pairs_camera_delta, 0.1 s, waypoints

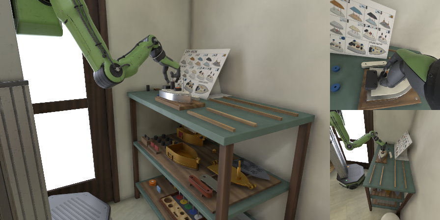R 37 -151 1106, 4 85 52, 99 -9 8, 15, tips 15 26 124, 15 68 125, 6 43 73, -10 40 66. Base. Camera 1050, -1 -97 -26

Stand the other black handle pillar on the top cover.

position x=+0 y=-20 z=-6 rotation rx=+0.1 ry=+0.5 rz=+0.4 grip=-1 thumb thumb_x=+0 thumb_y=+0 thumb_z=+0 index index_x=+0 index_y=-1 index_z=+0 middle middle_x=+0 middle_y=+0 middle_z=+1 ring ring_x=+0 ring_y=+1 ring_z=-1 | base forward=+0 left=+0 turn_left=+0.0
